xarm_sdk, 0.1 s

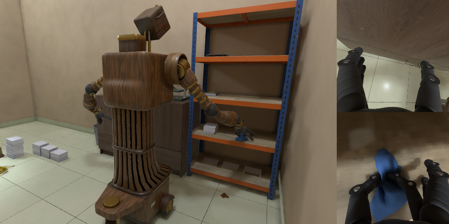R 647 -607 471, 63 -24 -74, -18 -97 16, 1, tips 0 -29 144, 23 77 145, 0 -10 141, -23 77 146. L 356 738 490, 67 -14 -73, 11 -95 28, 126, tips 0 76 145, 23 -74 147, 0 -74 147, -23 -74 147. Camera -1072 -753 1029, 87 45 -21, 47 -88 2
right.set_servo_cartesian([646.6, -607.4, 470.7, 168.0, -40.5, -2.5])
right.set_gripper_position(7)
right.move_thumb(0.0, -28.9, 144.4)
right.move_index(23.0, 76.8, 145.4)
right.move_middle(0.0, -10.1, 140.6)
right.move_ring(-23.0, 77.0, 145.6)
left.set_servo_cartesian([356.0, 738.3, 490.2, 158.9, -38.7, 20.2])
left.set_gripper_position(850)
left.move_thumb(0.0, 75.7, 144.9)
left.move_index(23.0, -74.1, 146.5)
left.move_middle(0.0, -74.1, 146.5)
left.move_ring(-23.0, -74.1, 146.5)

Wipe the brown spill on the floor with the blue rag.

right.set_servo_cartesian([652.5, -576.3, 470.3, 167.8, -40.5, -2.4])
right.set_gripper_position(0)
right.move_thumb(0.0, -14.9, 140.4)
right.move_index(23.0, 75.1, 146.0)
right.move_middle(0.0, -23.1, 132.6)
right.move_ring(-23.0, 76.0, 145.6)
left.set_servo_cartesian([356.3, 738.3, 490.2, 158.8, -38.7, 20.2])
